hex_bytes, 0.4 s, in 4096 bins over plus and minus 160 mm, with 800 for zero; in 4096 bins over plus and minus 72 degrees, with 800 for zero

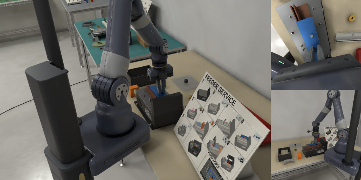R 62 659 1178, 1 100 0, 95 0 31, 11. Base. Camera 1629, -5 48 88, 100 10 0

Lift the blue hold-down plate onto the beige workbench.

8209336887FB80482EFFF800800800
